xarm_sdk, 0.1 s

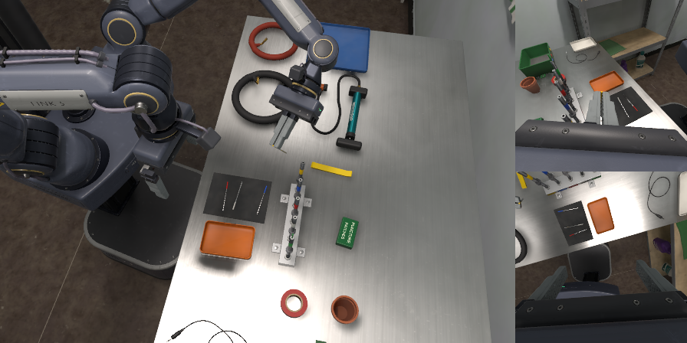R 415 -161 338, 0 0 -100, 0 -100 0, 110. L 541 31 203, -16 -87 -47, -95 27 -18, 2. Camera 679 -419 939, -18 44 -88, 93 37 -1
right.set_servo_cartesian([415.1, -161.5, 337.5, -180.0, 0.1, 0.0])
right.set_gripper_position(850)
left.set_servo_cartesian([541.4, 30.9, 203.2, -159.6, -59.6, -123.5])
left.set_gripper_position(15)

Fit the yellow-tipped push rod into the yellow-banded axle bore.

right.set_servo_cartesian([415.1, -161.8, 337.5, -180.0, 0.1, 0.0])
left.set_servo_cartesian([574.9, 32.0, 243.3, -157.1, -76.2, -117.8])
left.set_gripper_position(0)
